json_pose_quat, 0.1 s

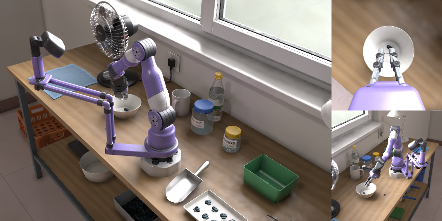R 308 193 87, 57 1 -82, 2 -100 0, 12. Camera -1056 -85 924, 84 6 -55, 8 -100 2
{"arm": {"position": [0.308, 0.193, 0.087], "rotation": [0.003, -0.954, -0.008, -0.299], "gripper": 0.012}}

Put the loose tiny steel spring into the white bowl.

{"arm": {"position": [0.308, 0.194, 0.086], "rotation": [0.004, -0.954, -0.010, -0.299], "gripper": 0.011}}
